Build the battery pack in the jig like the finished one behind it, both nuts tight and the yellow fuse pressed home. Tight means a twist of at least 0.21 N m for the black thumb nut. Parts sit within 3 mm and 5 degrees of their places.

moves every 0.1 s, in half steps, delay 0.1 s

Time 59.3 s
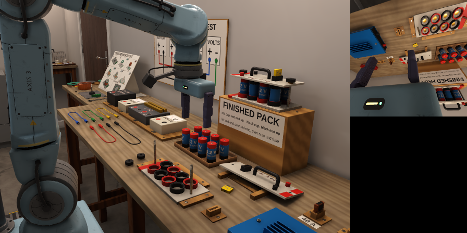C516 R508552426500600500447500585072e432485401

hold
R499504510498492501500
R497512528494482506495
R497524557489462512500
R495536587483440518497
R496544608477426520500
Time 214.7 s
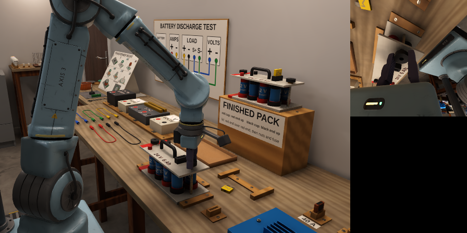C516 R512590436500600500469501405027e449488423

R500504500
R500500500
hold
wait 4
R497500502500530500500
R493500504500564500500
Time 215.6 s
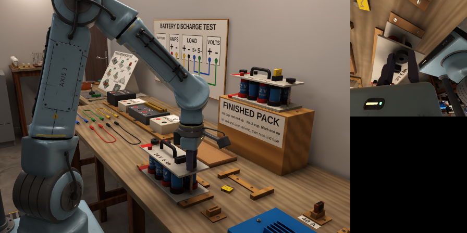C516 R511591437500600500466500406027e449489423

R493500507502586499500
R492500510502598499500e485504524
R493500512500608500500e481508536
R494500513500612500500e481510544
R498498516500614500500e482514553
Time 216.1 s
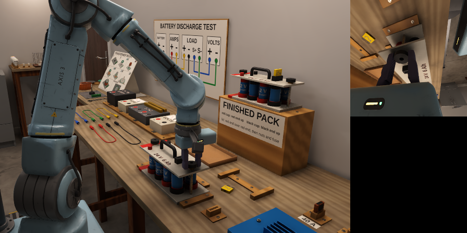C516 R509591439500600500406500467027e446490429

R501498516500614500500e480520565
R504498514500614500500e480530575
R506498513500614500500e481538584
R508498512500614500500e485546591
R511498510500614500500e491552592
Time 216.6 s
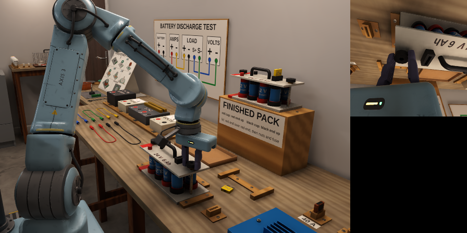C516 R510591442500600500426500567027e441496447

R513498508500614500500e499560589
R515498505500616500500e504568586
R514498500500614500500e509572580
R513498498500614500500e515572574
R512498497500602500500e518564560
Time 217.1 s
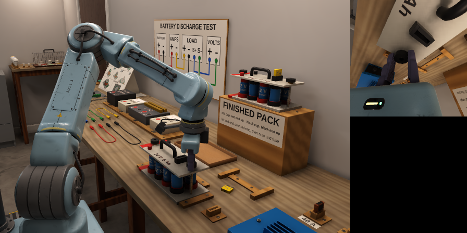C516 R513592443500600500524500597027e441513470

R509498496500582500510e518554543
R508498497500550500508e512534526
R506500501500520500500
R504500502
hold
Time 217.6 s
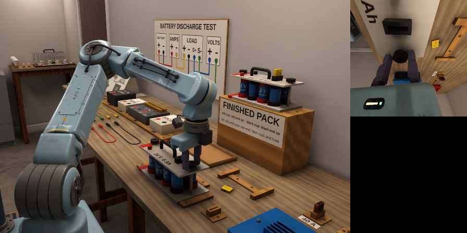C516 R515591443500600500569500572035e445525481

hold
hold
hold
Re498492494
Re496468476
Re494450458
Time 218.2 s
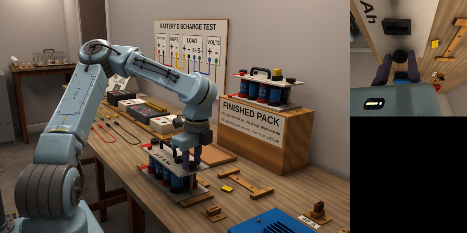C516 R515591443500600500569500572035e445525480

Re494444451
R500500500e497446447
Re500448445
Re502452444
Re503456443
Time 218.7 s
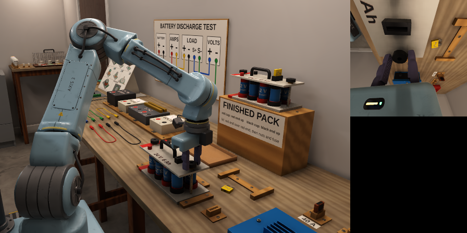C516 R515591443500600500569500572035e444510467

R500500500e506460443
Re508462442
Re511466443
Re512468445
Re513472446
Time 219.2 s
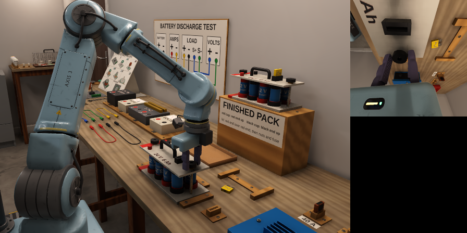C516 R515591443500600500569500572035e445500452

Re514476448
R499500498e515480450
Re515482454
Re515486457
Re514488460
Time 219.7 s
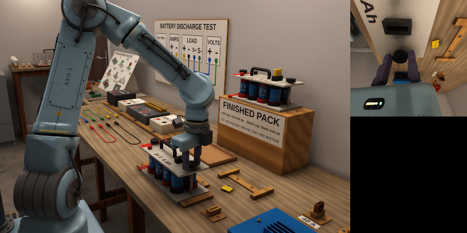C516 R515591443500600500569500572035e449493438

R500500500e514490462
Re514492467
hold
hold
hold
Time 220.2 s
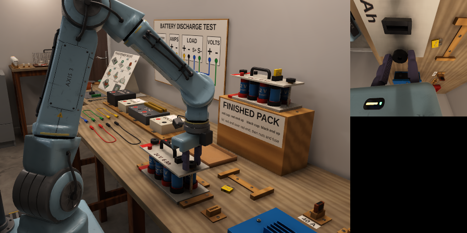C516 R516591443500600500569500572035e452491429

hold
R496500505500468500500
R493502507500434500500
R487500506500408500500
R486500504500394500500
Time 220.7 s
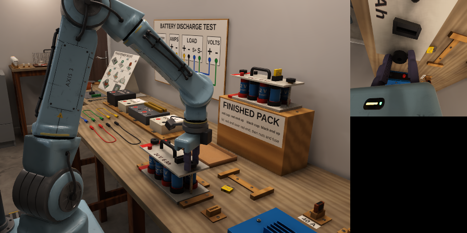C516 R514592444500600500542500591035e452490428

R484500501500388500500
R484500498500390500500
R485500495500392500500
R486500493500392500500
R488500489500392500500
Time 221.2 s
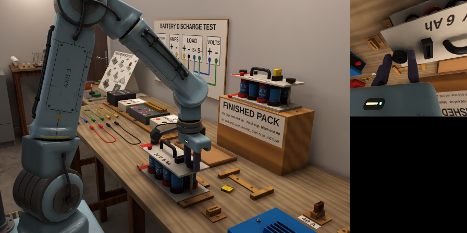C516 R510592444500600500444500583035e452488421

R490500488500394500500
R493500486500398500500
R496500486500400500500
R500500486502402499500
R503500486502404499500
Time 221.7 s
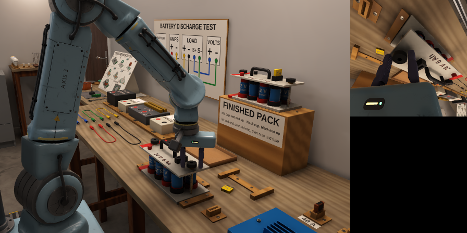C516 R508592440500600500400500500035e451487416

R505500485500406500500
R506500487499404498500
R508500490500404500500
R509500492500408500500
R511500495500416500500
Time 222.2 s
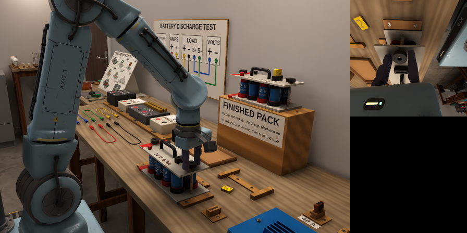C516 R510591437500600500437500422035e452487413

R509500499500438500487
R507500503500470500500
R501500504500510500500
R495500503500548500500
R493500504500576500500
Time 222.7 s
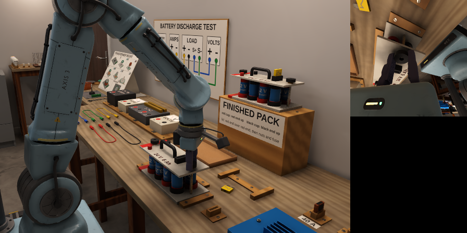C516 R511592437500600500461500408027e454487413

R493500507500590500492
R494500509500598500500e490500511
R495500510500598500500e492502513
R496500512500598500504e493502512
R498500511500600500500e498500511
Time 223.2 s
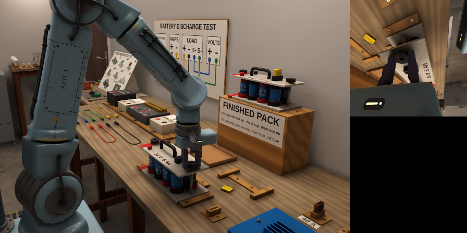C516 R509592439500600500405500470026e452488415

R500500512500600500500
R502500511500600500500
R505500511500602500500
R507500510500604500500
R508500509500604500500
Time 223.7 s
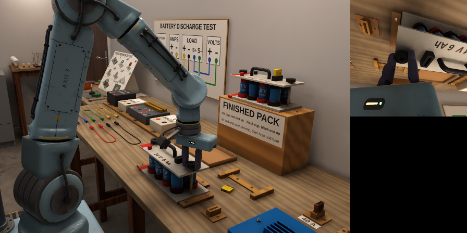C516 R510592442500600500420500560026e452488418

R510500508500606500500
R512500504502608499500
R514500503502610499500e498506525
R513500501500610500500
R513500498500612500500
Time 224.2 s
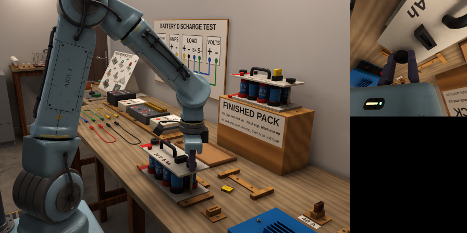C516 R513592443500600500509500600026e452489423

R513500494500614500500
R512500492500612500500
R509500492500612500500
R507500488500614500500e491510534
R504500488502616499500e489510538
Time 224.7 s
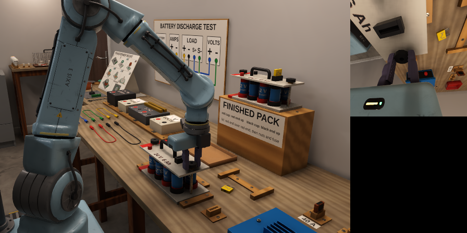C516 R515592442500600500591500541026e451491430

R501500487502610499500e489512538
R500500488500594500500e489512534
R499500491500572500510e491510527
R503500493500536500500
R507500496500510500500
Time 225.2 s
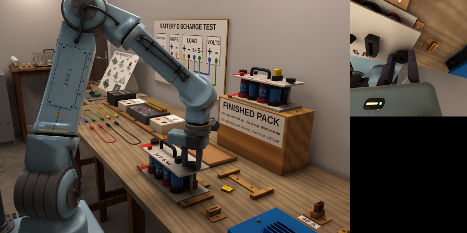C516 R516592439500600500591500459031e449494440

hold
hold
hold
hold
R501500504500468500500
R501500509500434500500
